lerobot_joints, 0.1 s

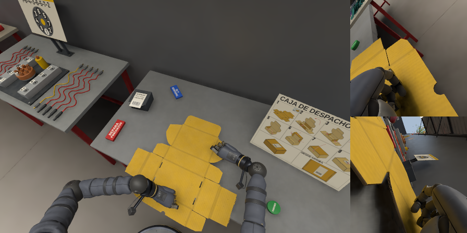R joints 52 16 -33 41 107 -63 -119, 709 -89 825, 51 46 -72, -16 88 45, 26, tips 17 19 106, 16 75 108, 6 44 74, -10 40 66, -21 39 60. L joints 30 38 -55 122 58 -67 -30, 374 42 788, 14 0 -99, 1 100 0, 25, tips 16 -19 106, 16 -75 107, 6 -43 74, -10 -40 66, -21 -39 60. Torso joints 654. Base. Camera 315 -111 1702, 46 31 -83, 45 -89 -8
{"right_j1.pos": 51.7, "right_j2.pos": 15.7, "right_j3.pos": -32.8, "right_j4.pos": 40.8, "right_j5.pos": 106.9, "right_j6.pos": -62.7, "right_j7.pos": -119.4, "right_grip.pos": 27, "right_thumb_x.pos": 16.5, "right_thumb_y.pos": 18.9, "right_thumb_z.pos": 106.1, "right_index_x.pos": 16.3, "right_index_y.pos": 74.9, "right_index_z.pos": 107.8, "right_middle_x.pos": 6.0, "right_middle_y.pos": 44.0, "right_middle_z.pos": 74.1, "right_ring_x.pos": -9.6, "right_ring_y.pos": 40.5, "right_ring_z.pos": 66.2, "right_little_x.pos": -20.9, "right_little_y.pos": 39.4, "right_little_z.pos": 59.5, "left_j1.pos": 29.6, "left_j2.pos": 37.5, "left_j3.pos": -54.8, "left_j4.pos": 121.6, "left_j5.pos": 57.6, "left_j6.pos": -67.4, "left_j7.pos": -30.4, "left_grip.pos": 27, "left_thumb_x.pos": 15.9, "left_thumb_y.pos": -18.6, "left_thumb_z.pos": 106.2, "left_index_x.pos": 16.4, "left_index_y.pos": -74.7, "left_index_z.pos": 107.2, "left_middle_x.pos": 6.0, "left_middle_y.pos": -43.5, "left_middle_z.pos": 74.2, "left_ring_x.pos": -9.7, "left_ring_y.pos": -40.2, "left_ring_z.pos": 66.2, "left_little_x.pos": -20.9, "left_little_y.pos": -39.2, "left_little_z.pos": 59.8, "t1.pos": 653.9, "forward.pos": 0.0, "left.pos": 0.0, "turn_left.pos": 0.0}

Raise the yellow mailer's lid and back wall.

{"right_j1.pos": 51.7, "right_j2.pos": 15.7, "right_j3.pos": -32.7, "right_j4.pos": 40.7, "right_j5.pos": 106.9, "right_j6.pos": -62.8, "right_j7.pos": -119.4, "right_grip.pos": 27, "right_thumb_x.pos": 16.6, "right_thumb_y.pos": 18.8, "right_thumb_z.pos": 106.1, "right_index_x.pos": 16.3, "right_index_y.pos": 74.9, "right_index_z.pos": 108.0, "right_middle_x.pos": 6.0, "right_middle_y.pos": 44.1, "right_middle_z.pos": 74.2, "right_ring_x.pos": -9.7, "right_ring_y.pos": 40.5, "right_ring_z.pos": 66.5, "right_little_x.pos": -20.7, "right_little_y.pos": 38.8, "right_little_z.pos": 59.2, "left_j1.pos": 29.6, "left_j2.pos": 37.8, "left_j3.pos": -54.9, "left_j4.pos": 121.6, "left_j5.pos": 57.5, "left_j6.pos": -66.9, "left_j7.pos": -31.2, "left_grip.pos": 27, "left_thumb_x.pos": 16.0, "left_thumb_y.pos": -18.5, "left_thumb_z.pos": 106.3, "left_index_x.pos": 16.3, "left_index_y.pos": -75.4, "left_index_z.pos": 107.6, "left_middle_x.pos": 6.1, "left_middle_y.pos": -43.5, "left_middle_z.pos": 74.3, "left_ring_x.pos": -9.7, "left_ring_y.pos": -40.2, "left_ring_z.pos": 66.2, "left_little_x.pos": -20.7, "left_little_y.pos": -38.8, "left_little_z.pos": 59.2, "t1.pos": 653.8, "forward.pos": 0.0, "left.pos": 0.0, "turn_left.pos": 0.0}
